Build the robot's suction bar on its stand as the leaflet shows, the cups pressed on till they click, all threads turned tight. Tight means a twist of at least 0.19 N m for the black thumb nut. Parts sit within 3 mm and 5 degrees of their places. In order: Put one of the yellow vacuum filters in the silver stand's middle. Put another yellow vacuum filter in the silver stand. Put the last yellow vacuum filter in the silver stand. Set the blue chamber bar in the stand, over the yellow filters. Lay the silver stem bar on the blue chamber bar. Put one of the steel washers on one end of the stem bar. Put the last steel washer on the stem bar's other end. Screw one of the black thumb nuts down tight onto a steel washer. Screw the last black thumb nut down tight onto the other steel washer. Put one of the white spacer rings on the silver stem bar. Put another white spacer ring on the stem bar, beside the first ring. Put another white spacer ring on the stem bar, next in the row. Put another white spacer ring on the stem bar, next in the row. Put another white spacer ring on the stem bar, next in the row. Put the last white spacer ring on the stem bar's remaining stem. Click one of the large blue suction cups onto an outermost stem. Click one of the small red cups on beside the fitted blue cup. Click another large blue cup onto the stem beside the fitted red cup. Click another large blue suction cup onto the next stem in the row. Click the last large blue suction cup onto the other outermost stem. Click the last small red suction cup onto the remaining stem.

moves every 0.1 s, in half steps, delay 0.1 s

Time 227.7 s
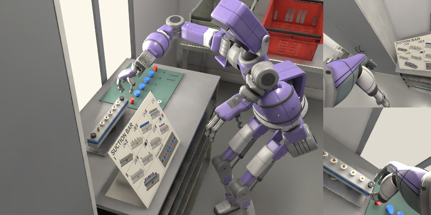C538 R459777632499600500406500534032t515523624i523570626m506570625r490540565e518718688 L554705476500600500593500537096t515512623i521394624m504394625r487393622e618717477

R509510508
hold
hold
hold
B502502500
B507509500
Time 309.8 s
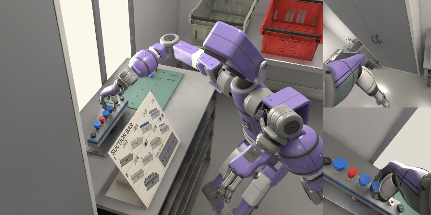C538 R439782602500600500406500534026t515525624i523567626m506566626r490543556e512724651 L558705420500600500586500551096t515512623i521394624m504394625r487393622e620718430

Rt500498499i499502499m500502499
Rt500493500i500508499m500508499r500498504
Rt500491501i501512500m500512500r500499505
Rt500493501i501507500m500509500r500499505
R500496500m500503500r500499505
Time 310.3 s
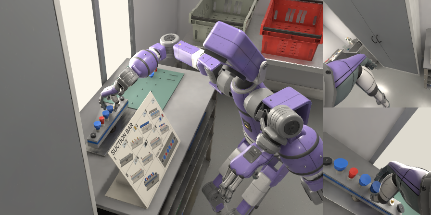C538 R439782602500600500406500534041t515519624i523575625m506575625r490542559e512724651 L558705420500600500586500551096t515512623i521394624m504394625r487393622e620718430

R501480501500502500500t500499500r500499505
R503462508r500499504
R514456538500504500500
R527464568500506500500
R539484590500508500500
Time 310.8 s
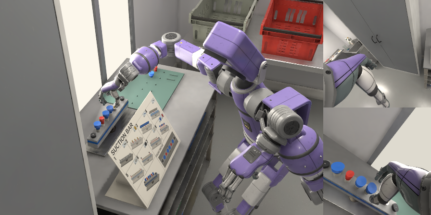C538 R441776605500600500407499536047t515516624i523578625m506578625r490541566e515722653 L558705420500600500586500551096t515512623i521394624m504394625r487393622e620718430

R542502599500510500500
R543512604499510499500
R544514606499508499500e582466532
R546512607500508500500
R544512606500510500500
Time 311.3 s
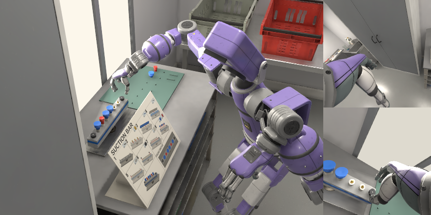C538 R452775631500600500410500543047t515516624i523578625m506578625r490540566e535712664 L558705420500600500586500551096t515512623i521394624m504394625r487393622e621718430

R543514607501510499500
R541512603500508500500
R544512603500508500500e560482506
R544512606500510500500e555488505
R544512606500510500500e545488501
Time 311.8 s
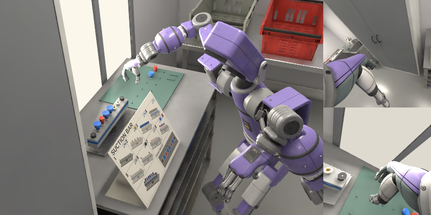C538 R463779659500600500414500550047t515516624i523578625m506578625r490540566e553704667 L558705420500600500586500551096t515512623i521394624m504394625r487393622e621718430

R544514606500510500500e540488498
R543512602500508500500e531492499
R543512604500510500500e525494499
R543512604500510500500e520498499
R544514606503508500500e513504501
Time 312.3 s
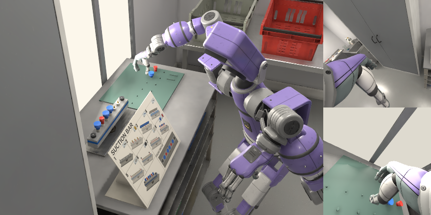C538 R475782687500600499418500558047t515516624i523578625m506578625r490540566e563702667 L558705420500600500586500551096t515512623i521394624m504394625r487393622e621718430

R544516603503508500500e509512502
R539524596500508500500e504524504
R532546578500508500500
R522564556
R511556529
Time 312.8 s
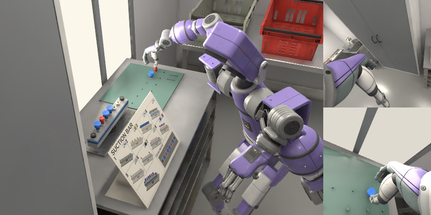C538 R486789713500600499423500564047t515516624i523578625m506578625r490540566e564707668 L558705420500600500586500550096t515512623i521394624m504394625r487393622e620718430

R505540510
R501522501
R500512500
R500506500
hold
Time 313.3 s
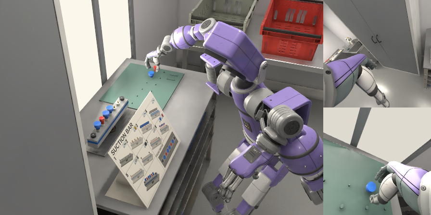C538 R487799717500600500423500564047t515516624i523578625m506578625r490540566e562713669 L558705420500600500586500551096t515512623i521394624m504394625r487393622e620718430

hold
hold
hold
R492512500
R483526501t500503500i500498500m500497500
R486534501t500505500i500495500m500495500
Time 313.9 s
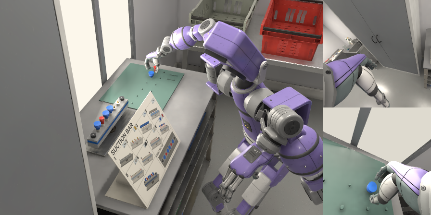C538 R486801717500600500423500564047t515516624i523578625m506578625r490540566e561714669 L558705420500600500586500551096t515512623i521394624m504394625r487393622e620718430

R494532500
R499520501t500504500i500496500m500495500
Rt500504500i500496500m500495500
Rt500504500i500496500m500495500
Rt500504500i500496500m500495500
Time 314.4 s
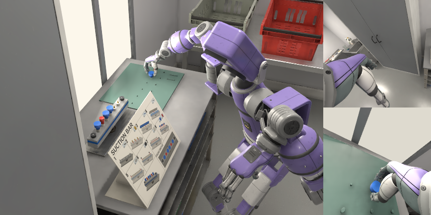C538 R485806717500600500423500564033t515522624i523571625m506570625r490540566e557717669 L558705420500600500586500551096t515512623i521394624m504394625r487393622e620718430

Rt500504500i500496500m500495500
Rt500504500i500496500m500495500
Rt500501500i500501500m501500500
Rt501509498i500497499m500497498r500500499
Rt501518495i499493498m500493497r500500497
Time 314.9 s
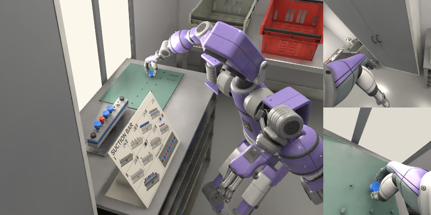C538 R485806717500600500423500564028t515525625i523568625m506566626r490540566e557717669 L558705420500600500586500551096t515512623i521394624m504394625r487393622e620718430

Rt502523492i499489497m499489495
Rt502521493r500500497
Rt502521494i499488497m500488496r500500497e516516501
Rt501520494e527538503
Rr500500497e533544500
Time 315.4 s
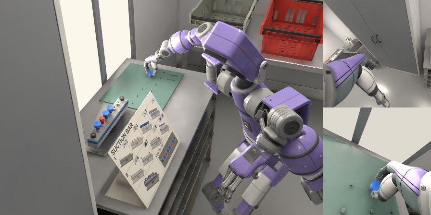C538 R485806717500600500423500564024t516528624i524567625m506566625r490541561e558718669 L558705420500600500586500551096t515512623i521394624m504394625r487393622e621718430

Re528548499
Rt501521493r500501497e525548496 Le497500500
Re522552493
Re518552492
Rr500501499e515552489
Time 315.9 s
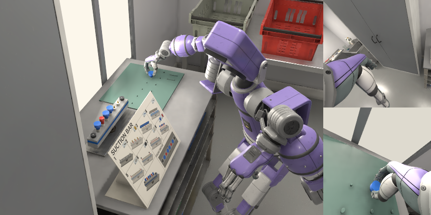C538 R485806717500600500423500564024t516527624i524567625m507565625r490541557e565731668 L558705420500600500586500551096t515512623i521394624m504394625r487393622e621718430

Re512554487
hold
hold
hold
hold
R501480499e504500501
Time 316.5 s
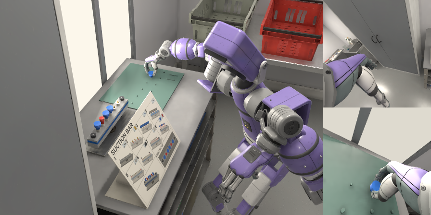C538 R485806717500600500423500564024t516527624i524567625m507565625r490542557e567741666 L558705420500600500586500551096t515512623i521394624m504394625r487393622e620718430

R501458499
R503434500500498500500
R500416497500494500500
R494404486499492499500
R486404471499492499500
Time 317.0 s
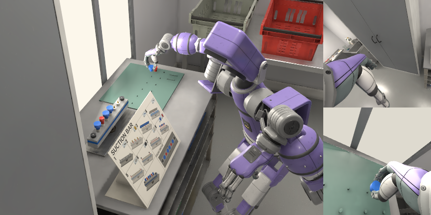C538 R485793717500600500422499563024t515527624i524567625m507565625r490542557e570736667 L558705420500600500586500551096t515512623i521394624m504394625r487393622e620718430

R476420446500490500500e504474504
R469444425500490500500e504486501
R465468411500492500500e499490501
R461484404500492500500t502521493r500501499e490492502
R459492403499490499500e480496504
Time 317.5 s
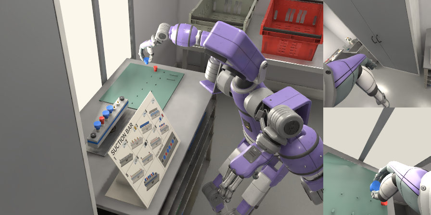C538 R479774701500600500417500556024t515527624i524567625m507565625r490542557e572729668 L558705420500600500586500551096t515512623i521394624m504394625r487393622e620718430

R459494400499490499500
R459494400500490500500
R460494401500492500500
R460492401497492500500e458498502
R459492400497490500500e449500499
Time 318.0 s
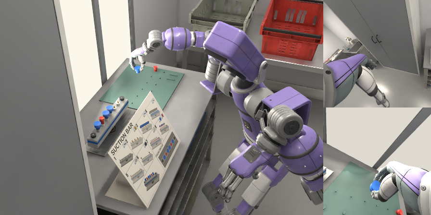C538 R468772674500600501413500549024t516527624i524567625m507565625r490543556e565727669 L558705420500600500586500551096t515512623i521394624m504394625r487393622e620718430

R459492403500490500500e445496498
R459494400500490500500e439492498
R460494398500490500500e432492492
R460494398499490499500e429492486
R459494400499490499500
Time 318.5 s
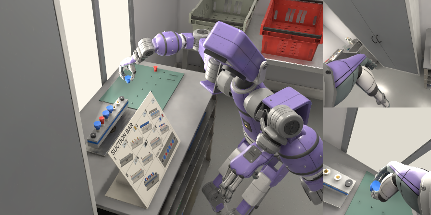C538 R457770647500600500409500541024t516527624i524567625m507565625r490543556e549726668 L558705420500600500586500551096t515512623i521394624m504394625r487393622e620718430

R459498403499492501500
R467518415499494501500
R473534432500494500500
R484536461
R495532485
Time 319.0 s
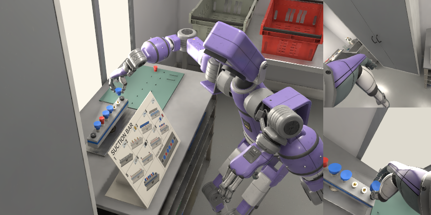C538 R448773624500600500406500535024t516527624i524567625m507565625r490543556e531723662 L558705420500600500586500551096t515512623i521394624m504394625r487393622e620718430

R499522499
R500512500
hold
hold
hold
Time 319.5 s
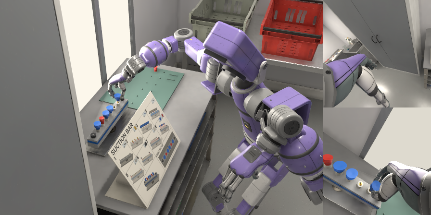C538 R447778622500600500406500534024t516527624i524567625m507565625r490543556e529723662 L558705420500600500586500551096t515512623i521394624m504394625r487393622e620718430

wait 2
R499502501
R496504502
R497508500
R500510500
R501510501
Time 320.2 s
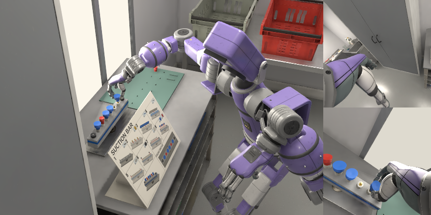C538 R446780622500600500406500534024t516527624i524567625m507565625r490543556e529722661 L558705420500600500586500551096t515512623i521394624m504394625r487393622e620718430

R500510500
R500506500
hold
hold
R500502500t504531488i497483494m499483492
R500508500t505537484i497480493m499480491
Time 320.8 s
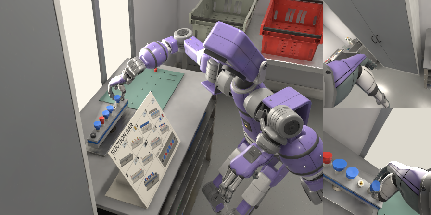C538 R447781622500600500406500534024t516527624i524567625m507565625r490543556e528722661 L558705420500600500586500551096t515512623i521394624m504394625r487393622e620718430

R500512500t505539482i497479492m499479490
R500512500
R500514500
R500518500
R500524500
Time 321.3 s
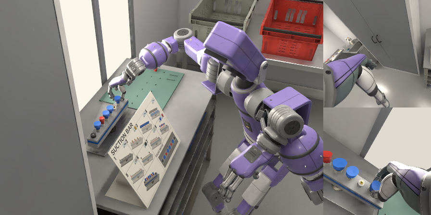C538 R447782622500600500406500534022t517527624i525566625m509564625r490543556e528722661 L558705420500600500586500550096t515512623i521394624m504394625r487393622e620718430

R500500500
R499498499t503540482i496482494m497481492
R499500499500500500500
hold
hold
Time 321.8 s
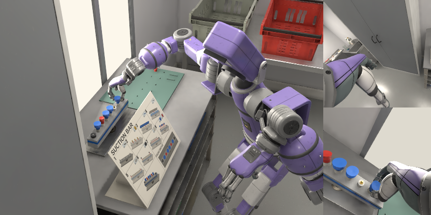C538 R446782622500600500406500534023t516527624i525566625m508564625r490543556e528722661 L558705420500600500586500551096t515512623i521394624m504394625r487393622e620718430

hold
R500498500
R500494500
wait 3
R499496499t501521493i498490497m499489496
R499498499t500499500i500499500m500499500
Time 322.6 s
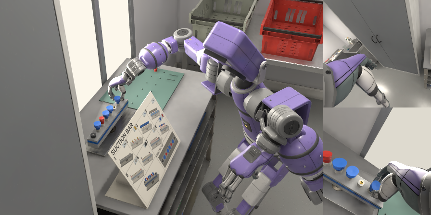C538 R446782622500600500406500534023t516527624i525566625m508565625r490543556e528722661 L558705420500600500586500551096t515512623i521394624m504394625r487393622e620718430

Ri500501500m500501500
Rt500499500i500502500m500502500
R501500499t500500499i500502500m500502500
Rt500499500i500503500m500503500
Rt500493500i500508500m500509499r500498504
Rt499491500i499510500m499511499r500497506
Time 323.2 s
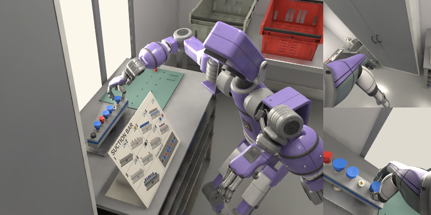C538 R446782622500600500406500534030t516524624i525569625m507568626r490543556e528722661 L558705420500600500586500551096t515512623i521394624m504394625r487393622e620718430

Rt499493500i499506500m499508500r500497507
R501496501t499497500m499503500r500499506
R501480501r500500504
R502462507
R507454536500498500500t500501500r500500501
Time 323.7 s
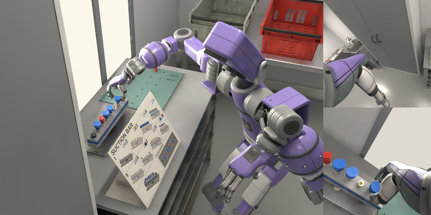C538 R447780622500600500406500534047t515516624i524578625m506578625r490540565e529722662 L558705420500600500586500551096t515512623i521394624m504394625r487393622e620718430

R514454570500496500500r500500501
R520470594500496500500
R523488605500494500500e572510522
R524496609500494500500e564512516
R525498612500496500500e561512513
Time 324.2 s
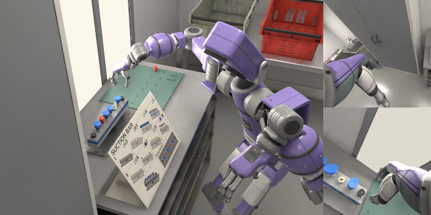C538 R451771641500600500405500531046t515516624i524577625m506578625r490540566e542723666 L558705420500600500586500551096t515512623i521394624m504394625r487393622e620718430

R522498609500496500500
R523498611500496500500
R524498609501496501500
R523498608501496501500e526508502
R523498608501494499500e514512499
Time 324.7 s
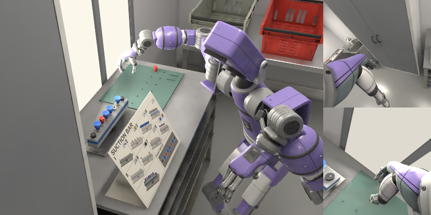C538 R457771671500600499404500527046t515516624i524577625m506578625r490540566e556724669 L558705420500600500586500550096t515512623i521394624m504394625r487393622e621718430

R525498612501494499500
R524498609501496501500
R523498611501496501500
R521498604
R518500590501496499500
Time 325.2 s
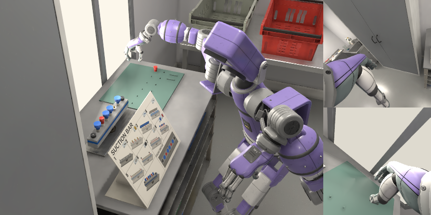C538 R463770700500600499403500523046t515516624i524577625m506578625r490540566e556726669 L558705420500600500586500551096t515512623i521394624m504394625r487393622e620718430

R514508562
R509514535
R503510514
R500504506
hold
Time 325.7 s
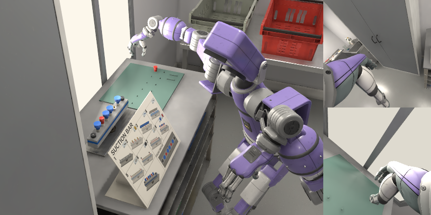C538 R466772715500600499402500521046t515516624i524577625m506578625r490540566e549727668 L558705420500600500586500551096t515512623i521394624m504394625r487393622e620718430

hold
B500500499
B499500489
B498499472
B497498457
B497498453
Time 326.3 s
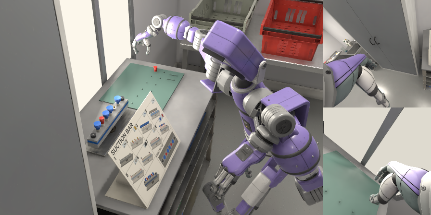C538 R475772722500600500403500526046t515516624i524577625m506578625r490540566e553727670 L551705423500600500589500546096t515512623i521394624m504394625r487393622e616718430

B498499464
B499500481
hold
hold
hold
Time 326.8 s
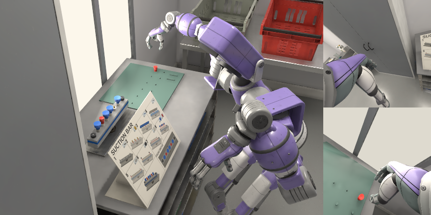C538 R491772733500600500406500535046t515516624i524577625m506578625r490540566e566727675 L539705428500600500593500538096t515512623i521394624m504394625r487393622e603718430

hold
hold
R503514499500512500500t500502500i500498500m500498500
R507528500500526500500t500505500i500495500m500495500
R509534501500532500500
R509534501499534502500i500499500m500499500
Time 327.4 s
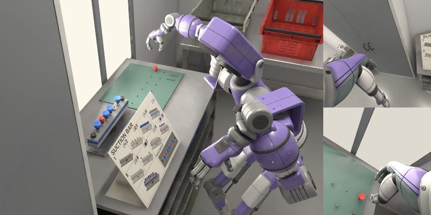C538 R491775733501600500410500543042t515518624i524575625m506576625r490540566e568727675 L540705428500600500593500538096t515512623i521394624m504394625r487393622e603718430

R507534500500534500500t501513498i499494499m500495499r500500498
R507536500500534500500t500502500i500499500m500499500r500500499
R506540499500528500500t500508498i499495499m500495499r500500498
R504544501500522500500t499494501i500502501m500501501r500500501
R504554501500512500500
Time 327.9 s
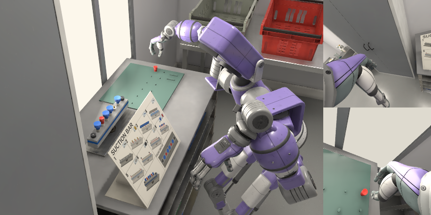C538 R493785734500600500426500568029t516527624i523570625m506571625r490540565e572726675 L540705428500600500593500538096t515512623i521394624m504394625r487393622e603718430

R504560501
R504550501m500501500
R500532500
R500518500
R500512500
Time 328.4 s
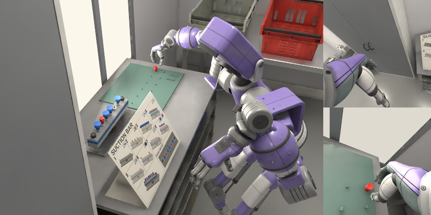C538 R494798734500600500430500571035t515522624i523572626m506572625r490540566e570729675 L540705428500600500593500538096t515512623i521394624m504394625r487393622e603718430

hold
hold
hold
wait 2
R491506499
R484514499
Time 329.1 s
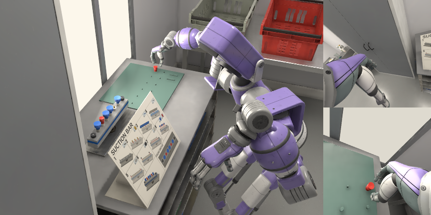C538 R494799734500600500430500571035t515522624i523572626m506572625r490540566e569730675 L540705428500600500593500538096t515512623i521394624m504394625r487393622e603718430

R484522499e482516498
R493526500502502501500t500504500i500496500m500497500
R497524501t500506500i500494500m500495500
R500520500i500494500m500495500
R500512500t500505500i500494500m500495500
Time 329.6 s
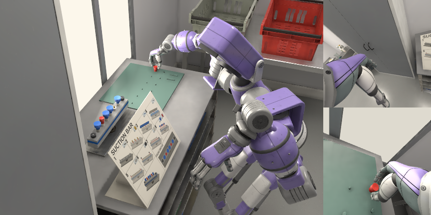C538 R491805734500600500430500572029t515525624i523569626m506569625r490540566e566733674 L540705428500600500593500538096t515512623i521394624m504394625r487393622e603718430

Rt500504500i500494500m500495500
Rt500504500i500494500m500495500
Rt500502500i500498500m500495500
Rt500499500i500499499m500495500
Rm500495500
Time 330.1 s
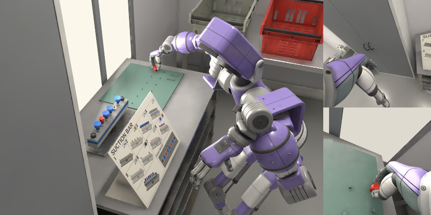C538 R491806734500600500430499572018t514529625i524562626m506562625r490540566e565733674 L540705428500600500593500538096t515512623i521394624m504394625r487393622e603718430

Rt501507498i500494499m500498499
Rt502517496i499491498m500497498r500500498
Rt502520494i498490497m500495496r500500497
Rt502517495m500494497
R500496500t502517495i498488496m499493497r500500497
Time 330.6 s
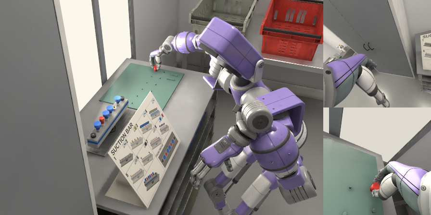C538 R491806734500600500430500572014t514531624i524561626m506560625r490540564e565733674 L540705428500600500593500538096t515512623i521394624m504394625r487393622e603718430

R500480500t503517495r500500497
R500458500
R500432500500496500500t503518494r500501497
R498412496500494500500t503519494i497488496
R494404484498492499500t503520493i497487495m500493497r500501497
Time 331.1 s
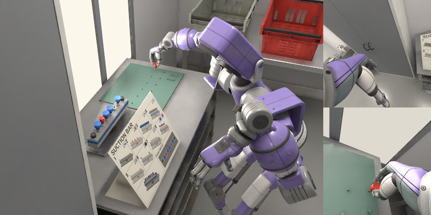C538 R491797733499600500430499571013t514531624i525561626m506559624r490541560e568730675 L540705428500600500593500538096t515512623i521394624m504394625r487393622e603718430

R488406468498490499500t504522492i497485495m500492496
R476422443500490500500t504523492r500501498e522480500
R468444420500490500500e517486500
R461470405500490500500r500501499e510490500
R461486398498490499500e503492499
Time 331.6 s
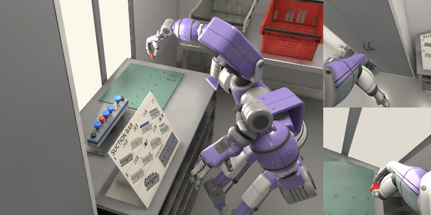C538 R487776722499600500424499565013t514532624i524561626m506558624r490542556e574723675 L540705428500600500592500538096t515512623i521394624m504394625r487393622e603718430

R459494397498490499500e493494500
R458496398498490499500e484496501 Le500498500
R457494397500490500500e474498502
R458496398500490500500
R459498397498490499500
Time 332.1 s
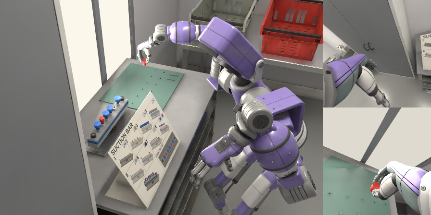C538 R476773695500600501419499558013t514532624i524561626m506558624r490543556e571722675 L540705428500600500592500538096t515512623i521394624m504394625r487393622e603718430

R461494398497490501500
R459494397500490500500
R460496400500490500500
R459494397498490499500
R459494397498490499500
